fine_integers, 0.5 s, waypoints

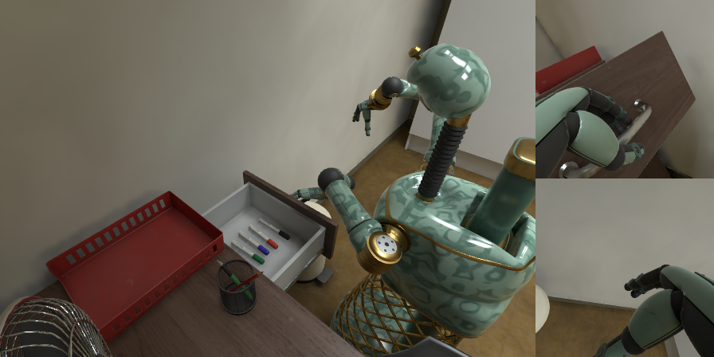R 349 -217 303, 0 0 -100, 81 -59 0, 81, tips 13 -10 103, 18 89 104, 3 90 105. L 437 25 54, 49 22 -84, -41 -80 -44, 23, tips 13 -26 104, 18 -65 105, 5 -58 104. Camera -30 650 819, 53 -55 -64, -74 -68 -3
34860,-21655,30314,28032,14180,51,8060,1261,-1033,10331,1783,8898,10428,339,8962,10529,43670,2538,5396,-26091,7490,-6045,2309,1308,-2562,10373,1750,-6502,10518,501,-5760,10437

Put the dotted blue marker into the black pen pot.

34909,-21530,30327,28024,14196,46,8060,1258,-1031,10331,1785,8896,10429,337,8960,10529,45422,2470,13975,-27621,6817,-5233,2231,1284,-2233,10489,1814,-5616,10508,334,-5780,10570
